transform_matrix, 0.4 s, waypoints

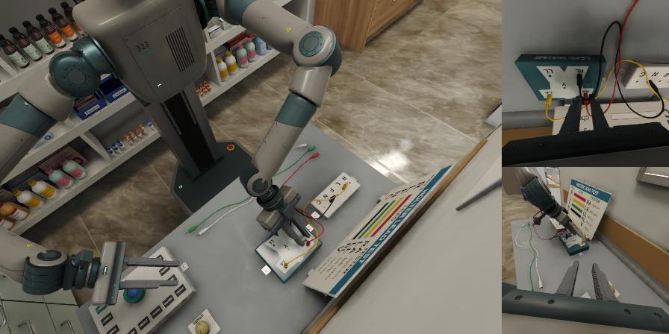R 585 -368 199, 51 65 -56, 79 -61 0, 33. L 723 -43 67, 59 10 -80, -17 99 0, 20. Base. Camera 840 -233 874, -44 26 -86, 66 74 -11
right matrix: 0.345 0.789 0.508 0.585 0.447 -0.614 0.651 -0.368 0.826 0.003 -0.564 0.199; gripper: 0.033
left matrix: -0.790 -0.165 0.590 0.723 -0.133 0.986 0.097 -0.043 -0.598 -0.002 -0.801 0.067; gripper: 0.020
base: 0.000 0.000 0.000

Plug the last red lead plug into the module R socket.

right matrix: 0.337 0.800 0.496 0.582 0.452 -0.600 0.660 -0.345 0.826 0.001 -0.564 0.195
left matrix: -0.798 -0.263 0.543 0.682 -0.273 0.960 0.063 -0.023 -0.538 -0.098 -0.837 0.122; gripper: 0.024
